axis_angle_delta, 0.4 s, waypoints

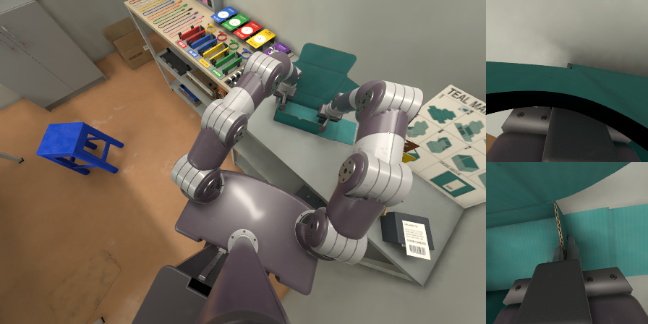R 612 -151 23, 40 1 -92, 4 -100 0, 6. L 631 75 27, 29 5 -96, 1 -100 -5, 32. Base. Camera -6 22 708, 33 14 -93, 39 -92 0

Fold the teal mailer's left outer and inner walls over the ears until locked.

right position: 0.0 0.0 -0.4; rotation: 0.56 0.72 0.42 0.2; gripper: 0.0
left position: -0.5 -0.4 0.2; rotation: -0.42 0.91 0.01 6.3
